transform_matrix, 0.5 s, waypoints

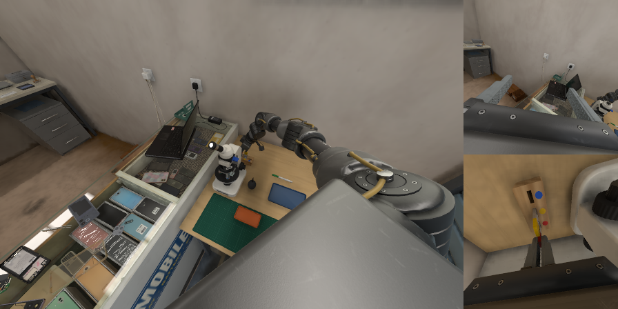R 649 -463 88, 33 21 -92, -53 85 0, 5. L 501 419 601, 89 -43 -16, -44 -90 -1, 110. Base. Head -33 48. Camera 116 -43 798, 56 -37 -74, -55 -84 0
right matrix: -0.777 -0.533 0.334 0.649 -0.491 0.846 0.207 -0.463 -0.393 -0.003 -0.920 0.088; gripper: 0.005
left matrix: 0.143 -0.441 0.886 0.501 -0.081 -0.897 -0.434 0.419 0.986 -0.010 -0.164 0.601; gripper: 0.110
base: 0.000 0.000 0.000
head: -0.577 0.837

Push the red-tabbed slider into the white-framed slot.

right matrix: -0.781 -0.468 0.414 0.643 -0.415 0.884 0.216 -0.473 -0.467 -0.004 -0.884 0.196; gripper: 0.000
left matrix: 0.143 -0.442 0.886 0.501 -0.081 -0.897 -0.434 0.419 0.986 -0.010 -0.164 0.601
